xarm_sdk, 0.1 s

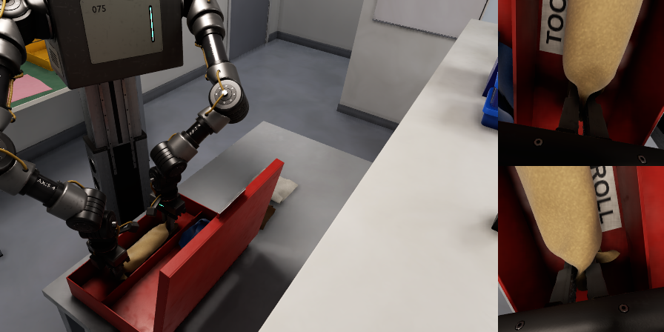R 428 -229 20, -2 9 -100, 95 32 1, 13. L 351 -20 22, 0 0 -100, -95 -32 0, 7. Base. Camera 1167 -391 941, -61 52 -60, 60 79 7
right.set_servo_cartesian([427.9, -229.1, 19.7, 179.6, -5.1, 108.5])
right.set_gripper_position(99)
left.set_servo_cartesian([350.7, -19.6, 22.4, -180.0, -0.2, -71.3])
left.set_gripper_position(54)
base.move(0.0, 0.0, 0.0)

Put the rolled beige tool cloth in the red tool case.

right.set_servo_cartesian([427.9, -229.2, 19.6, 179.6, -5.0, 108.5])
right.set_gripper_position(176)
left.set_servo_cartesian([349.9, -19.7, 19.2, -180.4, 0.0, -71.3])
left.set_gripper_position(356)
base.move(-0.1, 0.0, 0.0)
